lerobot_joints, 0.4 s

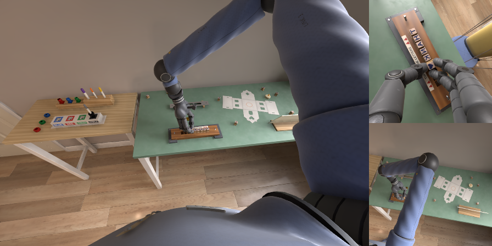R joints 109 14 -128 111 -71 24 30, 588 -109 852, -30 -30 -91, -84 54 10, 5, tips 0 -17 177, 15 15 179, -15 7 177. Torso joints 674. Base. Camera 132 -14 1483, 62 -8 -78, -14 -99 0
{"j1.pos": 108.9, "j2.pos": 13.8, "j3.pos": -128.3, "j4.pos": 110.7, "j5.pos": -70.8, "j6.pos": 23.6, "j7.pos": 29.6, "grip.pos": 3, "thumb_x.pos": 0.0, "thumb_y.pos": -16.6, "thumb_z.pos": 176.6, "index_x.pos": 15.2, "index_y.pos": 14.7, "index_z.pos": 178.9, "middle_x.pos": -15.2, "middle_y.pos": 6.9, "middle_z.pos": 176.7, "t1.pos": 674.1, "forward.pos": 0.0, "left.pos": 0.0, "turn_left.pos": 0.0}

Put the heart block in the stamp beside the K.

{"j1.pos": 109.0, "j2.pos": 13.9, "j3.pos": -128.3, "j4.pos": 110.9, "j5.pos": -70.9, "j6.pos": 23.7, "j7.pos": 29.6, "grip.pos": 0, "thumb_x.pos": 0.0, "thumb_y.pos": -13.5, "thumb_z.pos": 175.5, "index_x.pos": 15.2, "index_y.pos": 9.5, "index_z.pos": 177.3, "middle_x.pos": -15.2, "middle_y.pos": 7.6, "middle_z.pos": 176.7, "t1.pos": 674.1, "forward.pos": 0.0, "left.pos": 0.0, "turn_left.pos": 0.0}
